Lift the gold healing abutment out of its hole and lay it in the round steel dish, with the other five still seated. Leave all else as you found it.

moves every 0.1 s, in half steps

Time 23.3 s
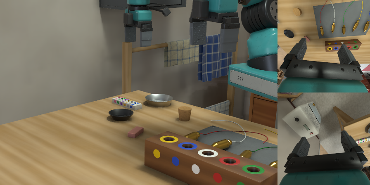C516 R498570637500600500548500412094 L540549500501600500548500412094

R500500500500500500494
R500500496498496501500
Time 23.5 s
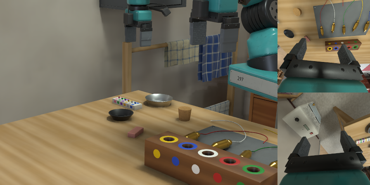C516 R498570636500600500548500412088 L540549500501600500548500412094

R499502487496488500491
R499504472494478502500
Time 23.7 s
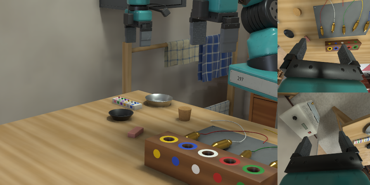C516 R498570635499600498553498415081 L540549500501600500548500412094

R497506459491470501494
R497506447491466501500
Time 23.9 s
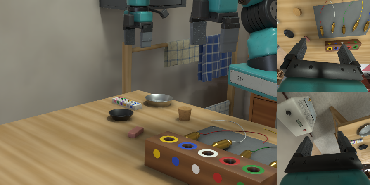C516 R498571630499600494563496422075 L540549500501600500548500412094

R496508441491464501494
R496508438489464502500
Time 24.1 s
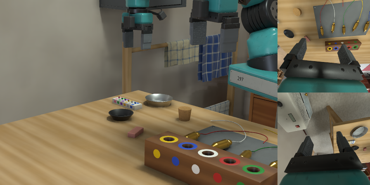C516 R497572623500600491573494432069 L540549500501600500548500412094

R496508438489464502494
R496510438489464502500
